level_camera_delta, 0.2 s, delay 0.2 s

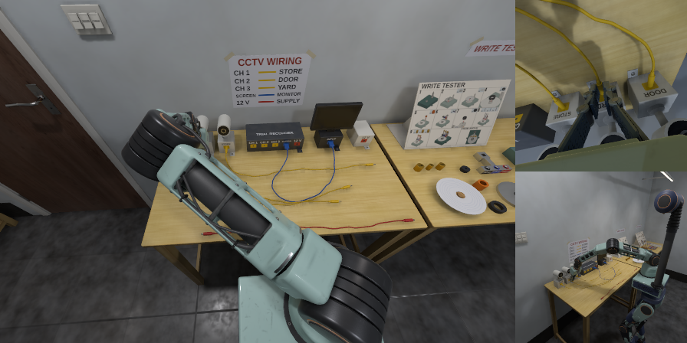R -243 680 650, -3 91 42, -100 -1 -6, 11. Base. Camera 738, 0 79 62, 100 0 0

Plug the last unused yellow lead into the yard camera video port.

R499500509500500500489 B500500500
